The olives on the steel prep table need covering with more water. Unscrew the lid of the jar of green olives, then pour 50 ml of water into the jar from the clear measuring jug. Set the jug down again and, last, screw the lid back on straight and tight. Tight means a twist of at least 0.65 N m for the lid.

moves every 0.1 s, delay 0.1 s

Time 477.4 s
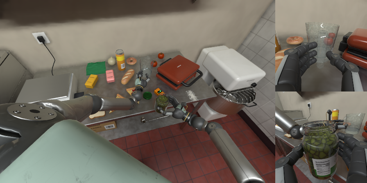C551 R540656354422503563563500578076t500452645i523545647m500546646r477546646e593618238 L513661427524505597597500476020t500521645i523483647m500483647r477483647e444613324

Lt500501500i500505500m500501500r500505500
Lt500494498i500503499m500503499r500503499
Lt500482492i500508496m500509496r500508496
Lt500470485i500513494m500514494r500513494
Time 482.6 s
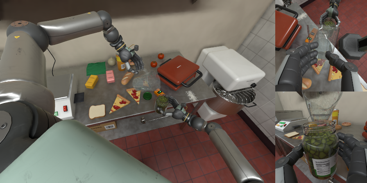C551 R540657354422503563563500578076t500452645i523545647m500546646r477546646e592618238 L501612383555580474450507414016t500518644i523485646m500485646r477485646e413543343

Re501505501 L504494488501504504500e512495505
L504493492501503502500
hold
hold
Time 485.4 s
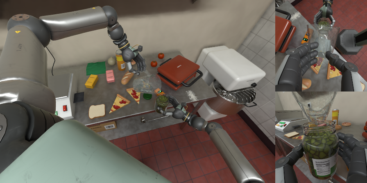C551 R540657354422504563563500578076t500452645i523545647m500546646r477546646e593618238 L503610380550582472446505416016t500519644i523485646m500485646r477485646e415540344

hold
hold
hold
hold
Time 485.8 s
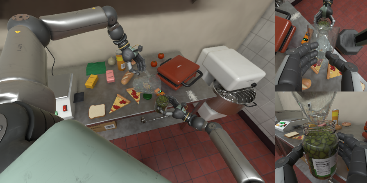C551 R540657354422504563563500578076t500452645i523545647m500546646r477546646e593618238 L503610380550582472446505416016t500519644i523485646m500485646r477485646e415540344

hold
hold
hold
hold
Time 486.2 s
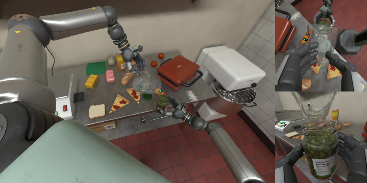C551 R540657354422504563563500578076t500452645i523545647m500546646r477546646e593618238 L503610380550582472446505416016t500519644i523485646m500485646r477485646e415540344

hold
hold
hold
hold
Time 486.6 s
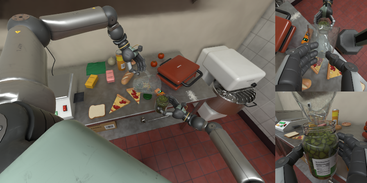C551 R540657354422504563563500578076t500452645i523545647m500546646r477546646e593618238 L503610380550582472446505416016t500519644i523485646m500485646r477485646e415540344

hold
hold
hold
hold
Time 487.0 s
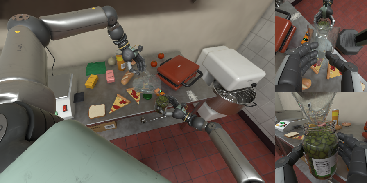C551 R540657354422504563563500578076t500452645i523545647m500546646r477546646e593618238 L503610380550582472446505416016t500519644i523485646m500485646r477485646e415540344

hold
hold
hold
hold
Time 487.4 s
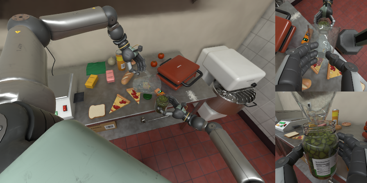C551 R540657354422504563563500578076t500452645i523545647m500546646r477546646e593618238 L503610380550582472446505416016t500519644i523485646m500485646r477485646e415540344

hold
hold
hold
hold
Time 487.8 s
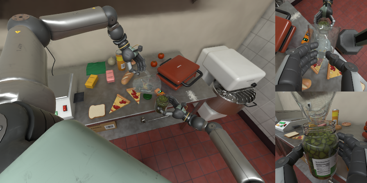C551 R540657354422504563563500578076t500452645i523545647m500546646r477546646e593618238 L503610380550582472446505416016t500519644i523485646m500485646r477485646e415540344

hold
hold
hold
hold
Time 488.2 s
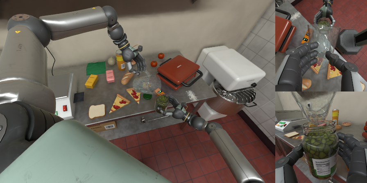C551 R540657354422504563563500578076t500452645i523545647m500546646r477546646e593618238 L503610380550582472446505416016t500519644i523485646m500485646r477485646e415540344

hold
hold
hold
hold
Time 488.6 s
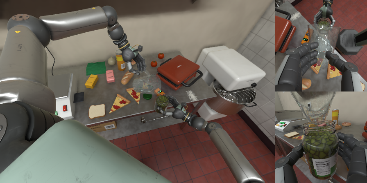C551 R540657354422504563563500578076t500452645i523545647m500546646r477546646e593618238 L503610380550582472446505416016t500519644i523485646m500485646r477485646e415540344

hold
hold
hold
hold
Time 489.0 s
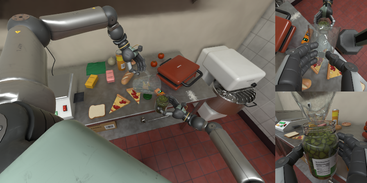C551 R540657354422504563563500578076t500452645i523545647m500546646r477546646e593618238 L503610380550582472446505416016t500519644i523485646m500485646r477485646e415540344

hold
hold
hold
L501497496500500500500
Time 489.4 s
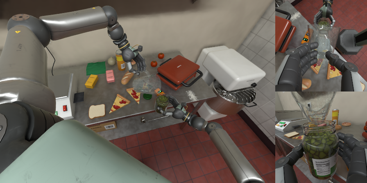C551 R540657354422504563563500578076t500452645i523545647m500546646r477546646e593618238 L503610380550582472446505416016t500519644i523485646m500485646r477485646e415540344

L503497495501500501500
L505496494502500502500
L507495493502500503500
L508495492502500504500
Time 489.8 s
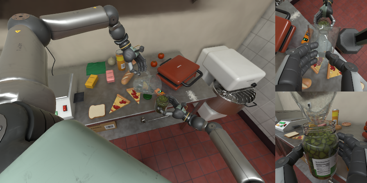C551 R540657354422504563563500578076t500452645i523545647m500546646r477546646e593618238 L505610378548584474446505416016t500519644i523485646m500485646r477485646e416540344

L508495491503500504500
L508494491503500504500
L507493492503500504500
L506492493503500504500
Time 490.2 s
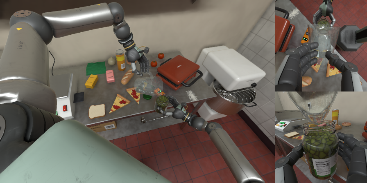C551 R540657354422504563563500578076t500452645i523545647m500546646r477546646e593618238 L508608376542588478445505416016t500519644i523485646m500485646r477485646e418538345

L506492493504500505500
L506492494503500504500
L505492494503500504500
L505492494503500504500
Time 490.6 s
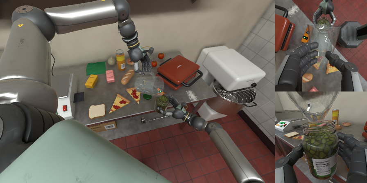C551 R540657354422503563563500578076t500452645i523545647m500546646r477546646e593618238 L510606374536592482445505417016t500519644i523485646m500485646r477485646e421535346

L504492495503500504500
L503493495502500503500e510489501
L503494495501501502500e510490501
Le507495501
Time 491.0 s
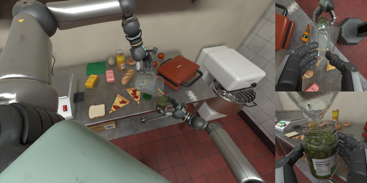C551 R540657354422503563563500578076t500452645i523545647m500546646r477546646e593618238 L512604373531594485444505417016t500519644i523485646m500485646r477485646e424531346

hold
L500498498
hold
hold
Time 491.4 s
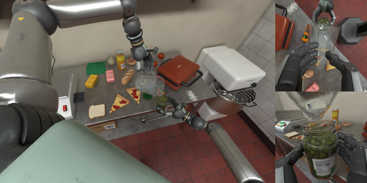C551 R540657354422504563563500578076t500452645i523545647m500546646r477546646e593618238 L512604373531594485444505417016t500519644i523485646m500485646r477485646e425531346

hold
L500497497501500500500
hold
Lt500473487r500516494
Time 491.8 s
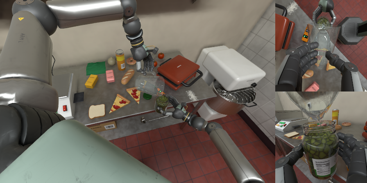C551 R540657354422504563563500578076t500452645i523545647m500546646r477546646e593618238 L512604373531594486444506417016t500519644i523485646m500485646r477485646e425531346

hold
hold
hold
hold
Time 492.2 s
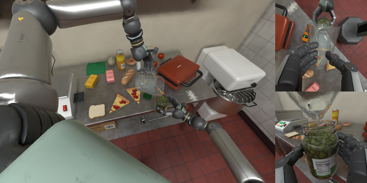C551 R540657354422504563563500578076t500452645i523545647m500546646r477546646e593618238 L512604373531594486444506417016t500519644i523485646m500485646r477485646e424531346

hold
hold
hold
hold
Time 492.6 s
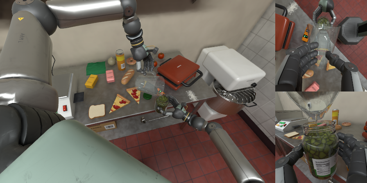C551 R540657354422504563563500578076t500452645i523545647m500546646r477546646e593618238 L512604373531594486444506417016t500519644i523485646m500485646r477485646e425531346

hold
L499498498
L496502500498500497500
L492506503495499493500
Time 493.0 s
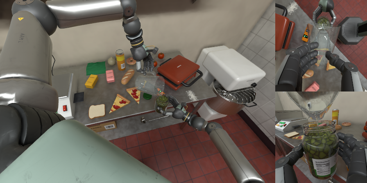C551 R540657354422503563563500578076t500452645i523545647m500546646r477546646e592618238 L511605373532593484444506417016t500519644i523485646m500485646r477485646e423532346

L489508506494499491500
L488508506494500490500
L490507504494500491500
L492505502495500492500
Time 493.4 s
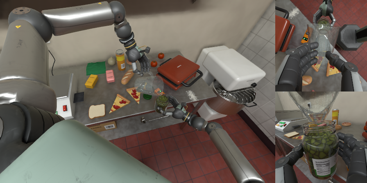C551 R540657354422504563563500578076t500452645i523545647m500546646r477546646e593618238 L507609376545586476446505416016t500519644i523485646m500485646r477485646e417538344

L495503501496500494500
L496502501498500496500
L498500499499500498500
hold
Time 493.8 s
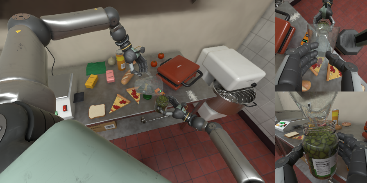C551 R540657354422504563563500578076t500452645i523545647m500546646r477546646e593618238 L505611378550582472446505416016t500519644i523485646m500485646r477485646e415540344

hold
hold
hold
hold
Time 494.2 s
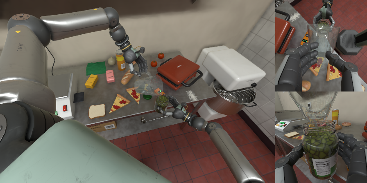C551 R540657354422504563563500578076t500452645i523545647m500546646r477546646e593618238 L505611378550582472446505416016t500519644i523485646m500485646r477485646e415540344

hold
hold
hold
hold
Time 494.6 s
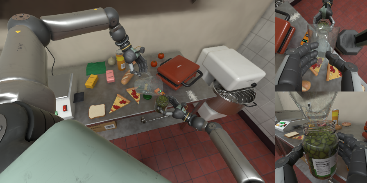C551 R540657354422504563563500578076t500452645i523545647m500546646r477546646e593618238 L505611378550582472446505416016t500519644i523485646m500485646r477485646e415540344

hold
hold
hold
hold
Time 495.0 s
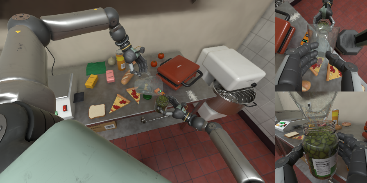C551 R540657354422504563563500578076t500452645i523545647m500546646r477546646e593618238 L505611378550582472446505416016t500519644i523485646m500485646r477485646e415540344

hold
hold
hold
hold
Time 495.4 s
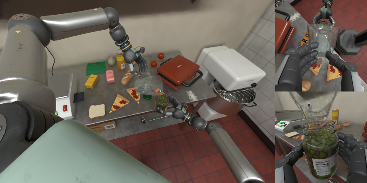C551 R540657354422504563563500578076t500452645i523545647m500546646r477546646e593618238 L505611378550582472446505416016t500519644i523485646m500485646r477485646e415540344

hold
hold
hold
L500497498500500499500
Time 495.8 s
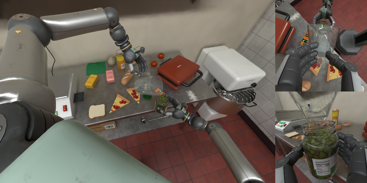C551 R540657354422504563563500578076t500452645i523545647m500546646r477546646e593618238 L505611378550582472446505416016t500519644i523485646m500485646r477485646e415540344

hold
hold
hold
hold
